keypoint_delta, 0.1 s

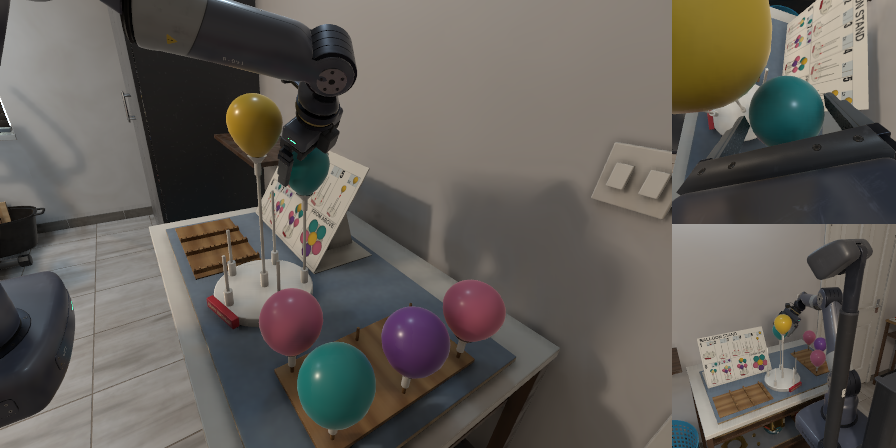R -55 173 617, -20 79 59, 55 -40 73, 110. Base. Camera 1340, 2 45 90, 100 -5 0

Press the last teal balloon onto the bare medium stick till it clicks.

R509471474499499500501500499 B500500500
